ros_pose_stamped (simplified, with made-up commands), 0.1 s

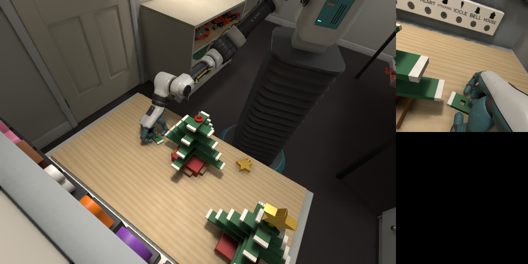R 567 -507 11, 19 29 -94, 85 -53 0, 24, tips 17 20 106, 16 74 108, 6 43 74, -10 40 66, -21 39 60. Base. Camera 989 -284 637, -64 -10 -77, -28 95 11
pose: {position: {x: 0.5667, y: -0.5073, z: 0.0112}, orientation: {x: -0.862, y: -0.475, z: -0.156, w: 0.084}}
gripper: {position: 0.0239}
thumb: {thumb_x: 0.0165, thumb_y: 0.0197, thumb_z: 0.1063}
index: {index_x: 0.0164, index_y: 0.0740, index_z: 0.1078}
middle: {middle_x: 0.0064, middle_y: 0.0433, middle_z: 0.0740}
ring: {ring_x: -0.0097, ring_y: 0.0404, ring_z: 0.0658}
little: {little_x: -0.0213, little_y: 0.0389, little_z: 0.0598}
base: {forward: 0.0000, left: 0.0000, turn_left: 0.000}

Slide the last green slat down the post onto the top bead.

pose: {position: {x: 0.5666, y: -0.5074, z: 0.0109}, orientation: {x: -0.862, y: -0.475, z: -0.156, w: 0.084}}
gripper: {position: 0.0222}
thumb: {thumb_x: 0.0166, thumb_y: 0.0218, thumb_z: 0.1062}
index: {index_x: 0.0165, index_y: 0.0715, index_z: 0.1078}
middle: {middle_x: 0.0065, middle_y: 0.0433, middle_z: 0.0741}
ring: {ring_x: -0.0098, ring_y: 0.0405, ring_z: 0.0654}
little: {little_x: -0.0211, little_y: 0.0389, little_z: 0.0598}
base: {forward: -0.0002, left: 0.0000, turn_left: 0.000}
